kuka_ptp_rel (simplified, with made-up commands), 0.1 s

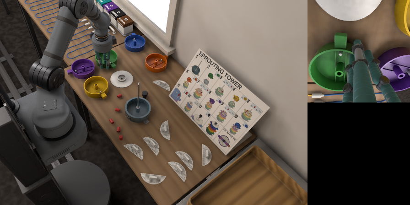R joints -67 40 44 102 -10 39 58, 461 323 23, 0 0 -100, -64 -77 0, 24. Torso joints 713. Base. Camera -21 -618 1092, 41 44 -80, 79 -61 8

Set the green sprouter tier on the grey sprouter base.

GRIP(0.0)
